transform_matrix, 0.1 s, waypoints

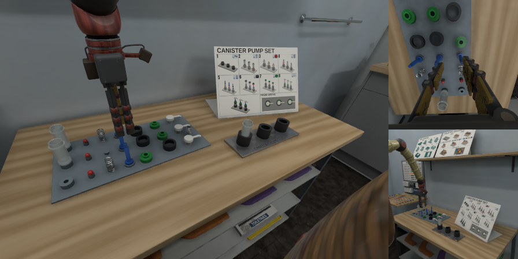R 582 245 134, 0 -1 -100, -98 -19 0, 44. Base. Camera 156 201 397, 76 -29 -57, -32 -95 6
matrix: 0.188 -0.982 0.004 0.582 -0.982 -0.188 -0.009 0.245 0.009 -0.002 -1.000 0.134; gripper: 0.044
base: 0.000 0.000 0.000

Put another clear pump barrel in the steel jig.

matrix: 0.177 -0.984 0.006 0.588 -0.984 -0.177 -0.003 0.322 0.004 -0.006 -1.000 0.134
